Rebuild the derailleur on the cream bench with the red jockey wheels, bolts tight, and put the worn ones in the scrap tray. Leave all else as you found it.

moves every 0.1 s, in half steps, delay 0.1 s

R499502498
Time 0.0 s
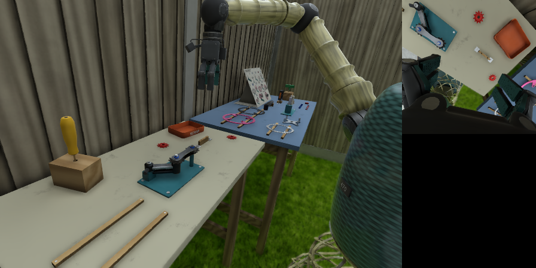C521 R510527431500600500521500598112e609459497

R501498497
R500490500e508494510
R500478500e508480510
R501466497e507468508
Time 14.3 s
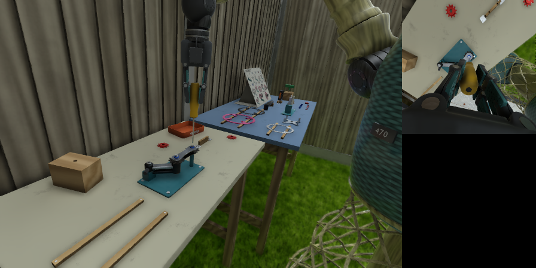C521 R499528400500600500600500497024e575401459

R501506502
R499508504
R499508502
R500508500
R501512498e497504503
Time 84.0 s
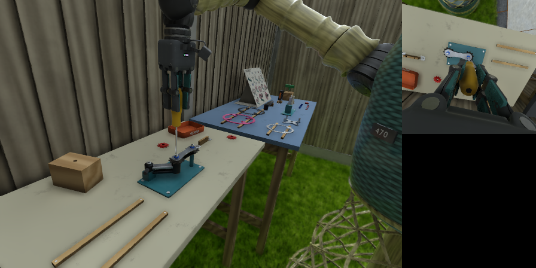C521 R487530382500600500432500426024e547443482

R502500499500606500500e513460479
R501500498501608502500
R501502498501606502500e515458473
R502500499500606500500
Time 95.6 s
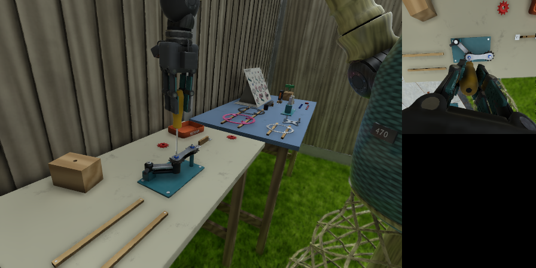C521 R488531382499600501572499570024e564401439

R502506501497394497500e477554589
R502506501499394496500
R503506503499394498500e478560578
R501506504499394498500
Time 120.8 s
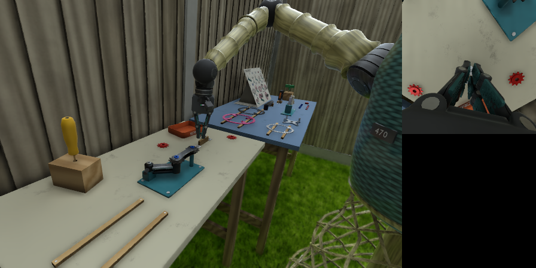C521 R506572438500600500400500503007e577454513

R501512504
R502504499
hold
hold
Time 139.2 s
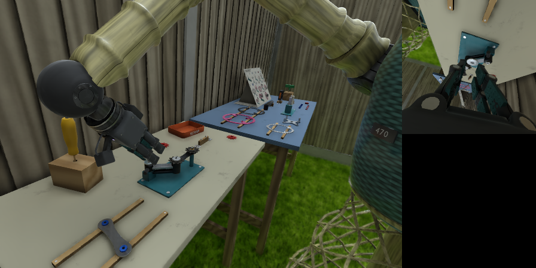C521 R472558361536573558415501553024e519447402

R474566462
R484566476
R493558490e486542488
R497548497
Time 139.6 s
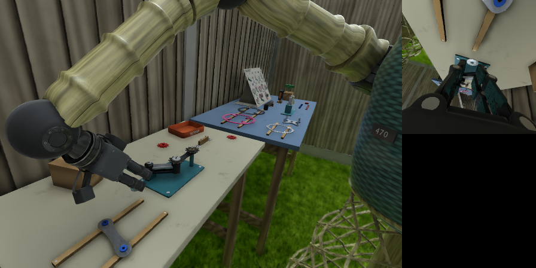C521 R467571353536573558415500553024e514460391

R498534499
R499522498
R502512499
hold
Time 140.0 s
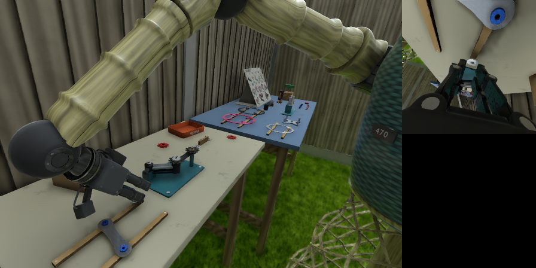C521 R466577353536573558415500552024e513466390

hold
hold
R500508500
R498516501
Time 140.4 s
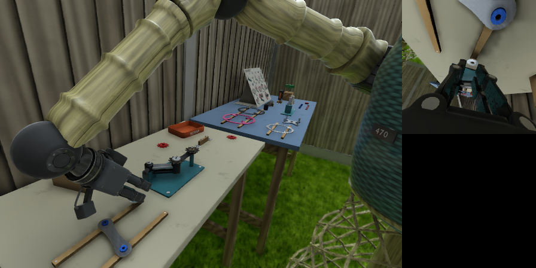C521 R467578353536573558415500552024e513466390

R498518501
R500514500
R502508499
hold
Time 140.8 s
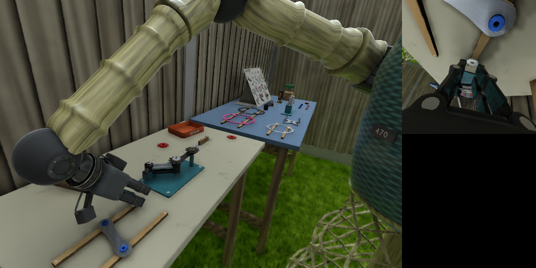C521 R466580353536573558415500552024e512468390

hold
R500504500500500500506
hold
hold
hold
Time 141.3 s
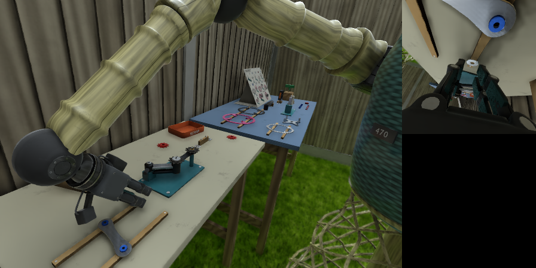C521 R466581353536573558415500552030e512468390

hold
hold
R502474501
R504444505500500500497e512458517
R513422517500500500497e518438532
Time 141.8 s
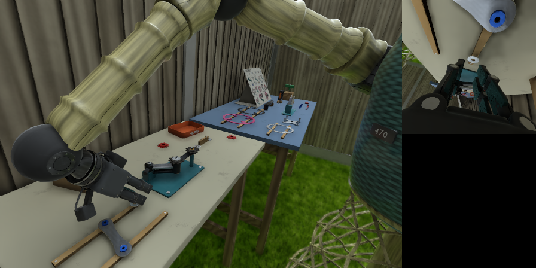C521 R466577353536573558415500552030e513466390

R524420532e523426543
R537432552e528422556
R547446567e530424566
R554464574500502500500e530434570
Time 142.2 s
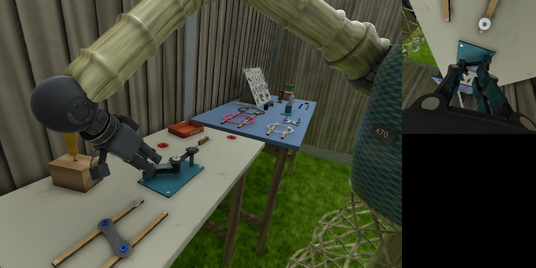C521 R473561362535573558415500552027e517451399

R554478576e529446569
R551492570e525460561
R545504558e519472549
R532516543e510488533
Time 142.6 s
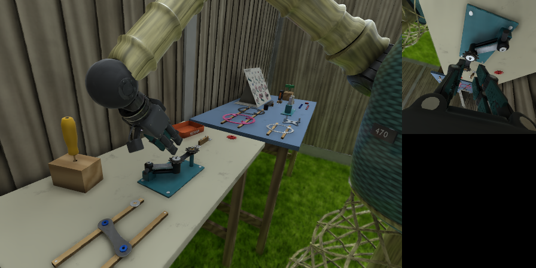C521 R484556378535574558415500553027e523439414

R521526529e502500520
R511528515e497508509
R504522507
R502512501
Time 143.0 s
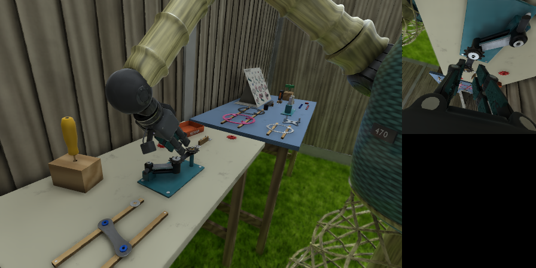C521 R488561384536573558415500553027e524438419

hold
hold
hold
R500510500
R500518500
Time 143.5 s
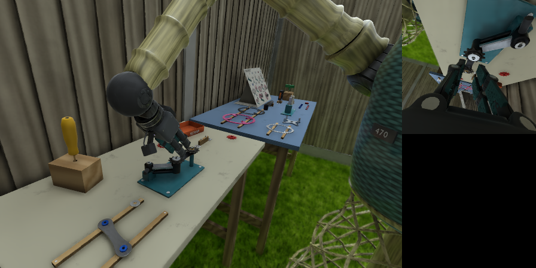C521 R488562384536573558415500553027e524439419

R500518500
R500514500
hold
hold
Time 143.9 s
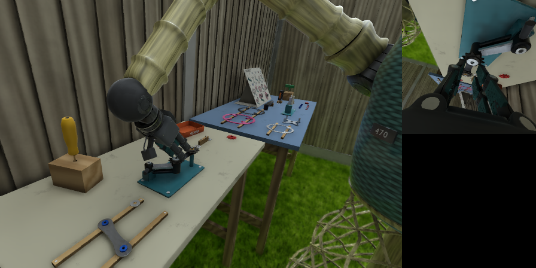C521 R488565384536573558415500553027e523441418

R500504500500500500495
hold
hold
hold
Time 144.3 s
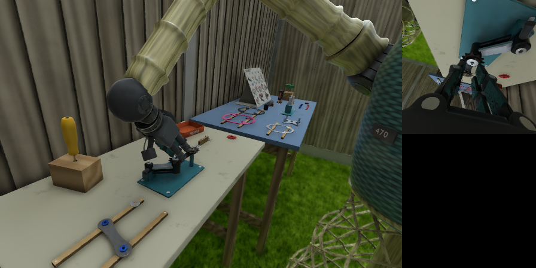C521 R488565384536573558415500553023e523441418

hold
hold
R501500502
R501498502
R500498500
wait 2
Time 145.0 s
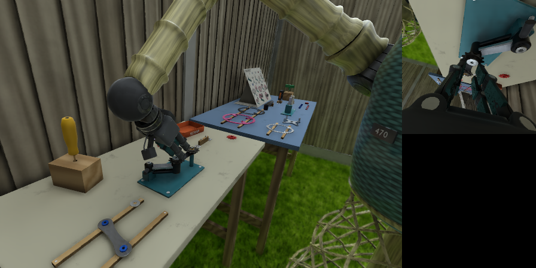C521 R488564384536573558415500553023e523440418

hold
R502490499
R499478496
R488468481e505488496
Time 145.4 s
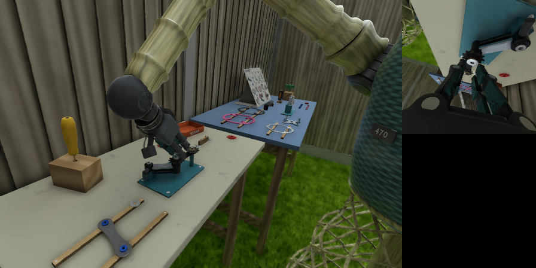C521 R488562384536573558415500553023e523440419

R474464462e501496481
R456480438e490514453
R445500421e478534434
R440514414e473548425
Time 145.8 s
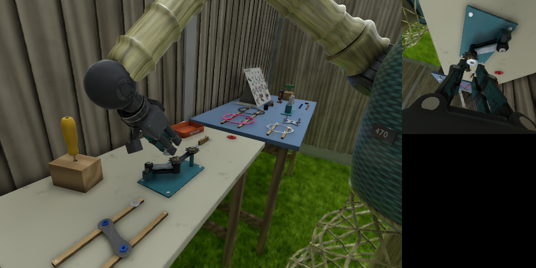C521 R481557374536573558415500553023e523440413

R440524414e472556423
R444534419e473564425
R450542425e477568430
R461554441e480568441
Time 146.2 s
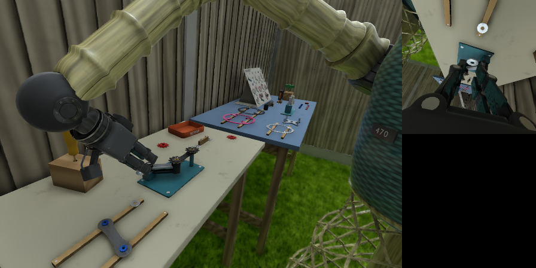C521 R468562355536573558415500553023e517452397

R470558457e484562453
R481556472e488550468
R489550485
R496538495
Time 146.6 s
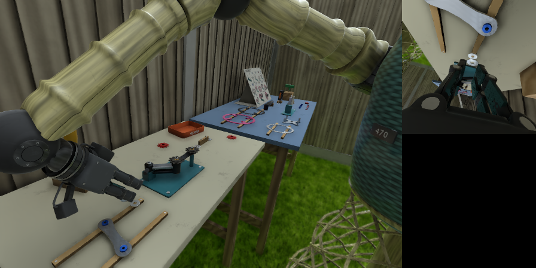C521 R463573346536573558415500553023e513466386

R500524500
R500512500
hold
hold
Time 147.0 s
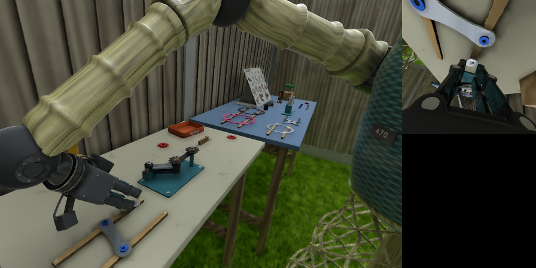C521 R462577346536573558415500553023e512470384

R502502499
hold
hold
R500510500
R500518500
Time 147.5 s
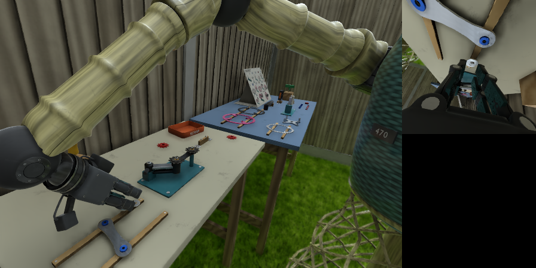C521 R462577346536573558415500553023e512470384

R500518500
R500514500
hold
R500504500
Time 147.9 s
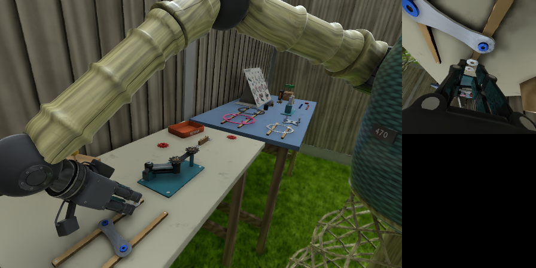C521 R462580346536573558415500553024e512472384

hold
hold
R500504500500500500506
hold
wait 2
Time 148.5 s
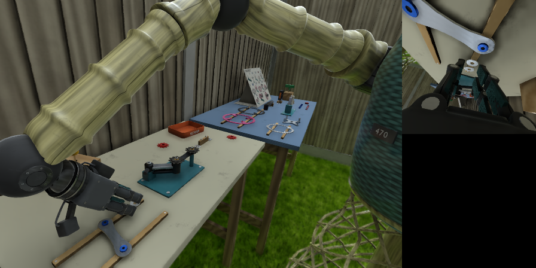C521 R462581346536573558415500553030e512473384

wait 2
R500476500498500501500
R503448503495500504528e509450524
R513428517488500508500e515420558
R523426535481500512500e524400587
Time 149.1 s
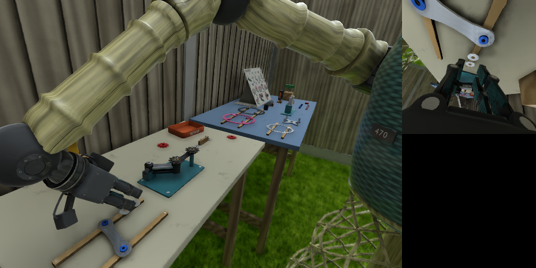C521 R462575346535575557415500553034e513467386

R535440554476500516500e534394611
R546458568474500516500e539404628
R552472576475500514500e544420633
R555482579476502511500e547436628
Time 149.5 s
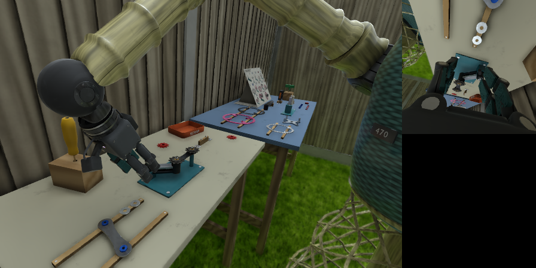C521 R470562357525587543415499552058e519446409

R556490581478502511500e551446629
R556490581479500513500e555454626
R558492583479500513500e562462628
R556494581480500510500e567472624
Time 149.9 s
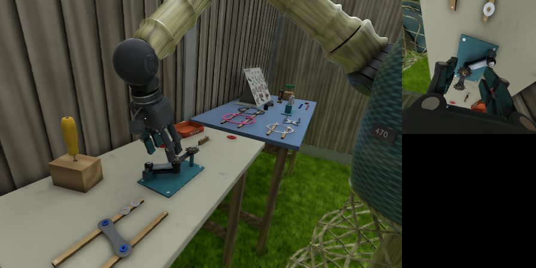C521 R482559375516595527415499552058e530433437

R550498575480500510500e568484620
R545502566481500512500e566492614
R540510555483500512500
R532516545484500509500
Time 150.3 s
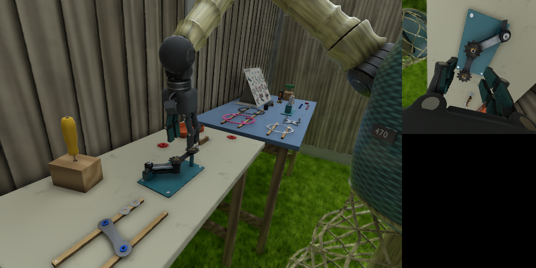C521 R493558392507599512415500552058e545429463

R522524533487502506500
R515528523491502505500
R508524512495500504500
R503518503
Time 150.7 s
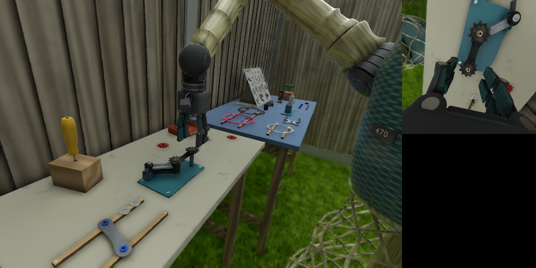C521 R498562400501600501415500553058e552432477

R500510500498500501500
hold
hold
hold
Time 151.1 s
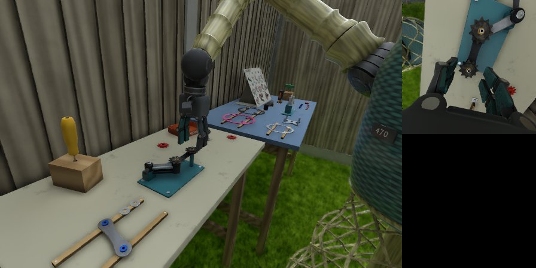C521 R499564400500600500415500553058e552433478

R501514498
R502526499e489512497
R500528500e489512497
R498522501e491508497
